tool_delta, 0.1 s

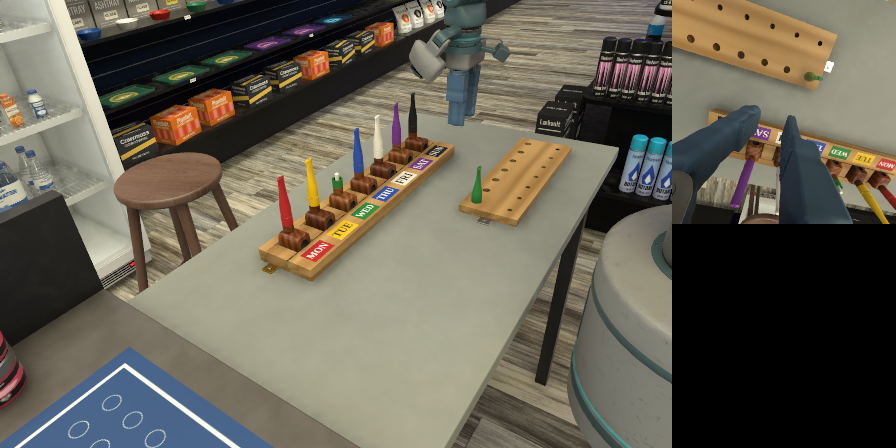R 214 389 949, -1 100 -1, -60 -2 -80, 31. Base. Camera 559, -4 55 84, 100 8 0

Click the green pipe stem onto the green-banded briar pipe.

R540531492500501500500 B500500500
